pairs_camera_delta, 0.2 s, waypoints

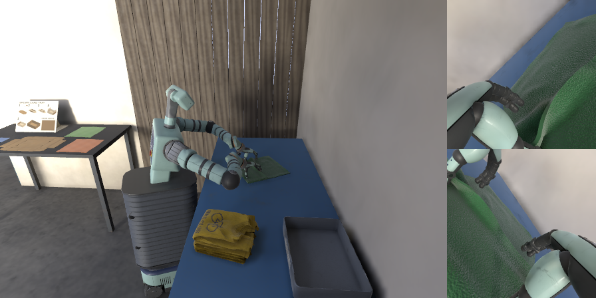R 186 155 1606, 31 81 49, 85 -47 24, 81, tips 13 -5 103, 18 88 105, 3 90 105. L 192 79 1774, 20 85 48, -93 32 -18, 66, tips 13 1 104, 18 -79 105, 3 -78 105. Base. Camera 848, -2 -91 -42

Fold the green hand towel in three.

R: position x=+0 y=+0 z=+0 rotation rx=+0.1 ry=+0.0 rz=-0.1 thumb thumb_x=+0 thumb_y=-1 thumb_z=+0 index index_x=+0 index_y=+2 index_z=+0 middle middle_x=+0 middle_y=-1 middle_z=+0 | L: position x=+6 y=+0 z=+2 rotation rx=-0.9 ry=-0.6 rz=+1.3 thumb thumb_x=+0 thumb_y=-1 thumb_z=+0 index index_x=+0 index_y=+0 index_z=+0 middle middle_x=+0 middle_y=+0 middle_z=+0 | base forward=+0 left=+0 turn_left=+0.0
